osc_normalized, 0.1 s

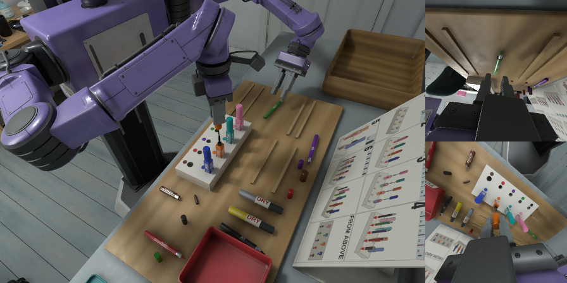R 455 10 196, 0 0 -100, -83 55 0, 17. L 446 313 71, 2 -64 -77, 100 3 0, 24. Base. Camera 773 -312 610, -49 46 -74, 74 67 -7

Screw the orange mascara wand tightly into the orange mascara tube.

[-0.003, -0.002, -0.007, 0.000, 0.000, 0.000, 1.00, 0.000, 0.000, 0.000, 0.000, 0.000, 0.000, 0.48, 0.000, 0.000, 0.000]
